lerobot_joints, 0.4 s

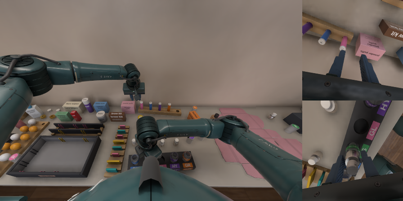R joints 59 14 -84 118 -118 102 153, 284 13 933, 1 1 -100, -81 -58 -1, 36. L joints 99 20 -111 79 -95 67 -115, 586 91 1006, 30 3 -95, -6 100 1, 33. Torso joints 468. Base. Head 0 41. Camera 113 0 1404, 75 0 -66, 0 -100 0
{"right_j1.pos": 59.0, "right_j2.pos": 13.5, "right_j3.pos": -83.7, "right_j4.pos": 117.5, "right_j5.pos": -118.2, "right_j6.pos": 101.7, "right_j7.pos": 153.5, "right_grip.pos": 33, "left_j1.pos": 98.6, "left_j2.pos": 19.6, "left_j3.pos": -110.7, "left_j4.pos": 78.9, "left_j5.pos": -94.9, "left_j6.pos": 66.8, "left_j7.pos": -114.6, "left_grip.pos": 30, "t1.pos": 468.4, "forward.pos": 0.0, "left.pos": 0.0, "turn_left.pos": 0.0, "pan.pos": -0.1, "tilt.pos": 41.4}

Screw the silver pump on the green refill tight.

{"right_j1.pos": 60.9, "right_j2.pos": 13.0, "right_j3.pos": -81.5, "right_j4.pos": 118.9, "right_j5.pos": -115.1, "right_j6.pos": 103.9, "right_j7.pos": 153.0, "right_grip.pos": 33, "left_j1.pos": 98.6, "left_j2.pos": 19.6, "left_j3.pos": -110.7, "left_j4.pos": 78.9, "left_j5.pos": -94.9, "left_j6.pos": 66.8, "left_j7.pos": -114.6, "left_grip.pos": 30, "t1.pos": 468.6, "forward.pos": 0.0, "left.pos": 0.0, "turn_left.pos": 0.0, "pan.pos": -0.1, "tilt.pos": 41.3}
